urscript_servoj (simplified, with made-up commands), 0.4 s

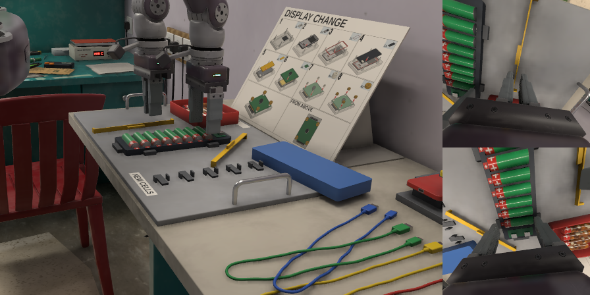R joints -27 50 29 63 0 38 22, 487 30 51, 0 0 -100, -8 100 0, 74. L joints -4 41 20 107 14 11 -2, 412 156 50, 0 -5 -100, -14 99 -5, 16. Torso joints 799. Base. Camera 115 -939 363, 37 87 -33, 92 -38 4
right: servoj([-0.4746, 0.8735, 0.4985, 1.1047, -0.0026, 0.6684, 0.3921])
right: rq_move(55)
left: servoj([-0.0638, 0.7183, 0.3571, 1.8641, 0.2520, 0.1990, -0.0420])
left: rq_move(210)
set_torso([0.799])
set_base([0.000, 0.000, 0.0000])

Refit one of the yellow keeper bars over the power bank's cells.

right: servoj([-0.3258, 0.7728, 0.5416, 1.2047, -0.0044, 0.6324, -0.3101])
right: rq_move(163)
left: servoj([-0.0630, 0.7194, 0.3574, 1.8628, 0.2531, 0.1992, -0.0438])
